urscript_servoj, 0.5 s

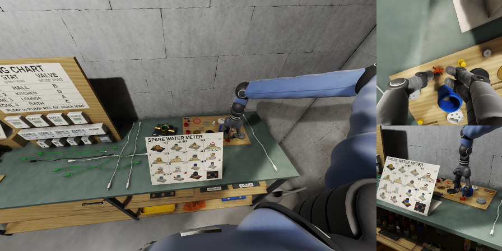R joints 94 65 -117 110 -67 -7 80, 638 -470 83, 1 0 -100, 59 80 1, 26, tips 0 -25 177, 15 23 178, -15 23 178. Torso joints 828. Base. Head -16 46. Camera 133 -32 824, 67 -19 -72, -28 -96 0
servoj([1.6349, 1.1266, -2.0399, 1.9136, -1.1679, -0.1186, 1.3936])
rq_move(212)
set_thumb([0.000, -0.025, 0.177])
set_index([0.015, 0.023, 0.178])
set_middle([-0.015, 0.023, 0.178])
set_torso([0.828])
set_base([0.000, 0.000, 0.0000])
set_head([-0.2790, 0.8027])

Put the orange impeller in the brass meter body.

servoj([1.6245, 1.1290, -2.0402, 1.9062, -1.1622, -0.1243, 1.3839])
set_middle([-0.015, 0.024, 0.178])
set_base([0.000, 0.000, -0.0003])
set_head([-0.2767, 0.8032])
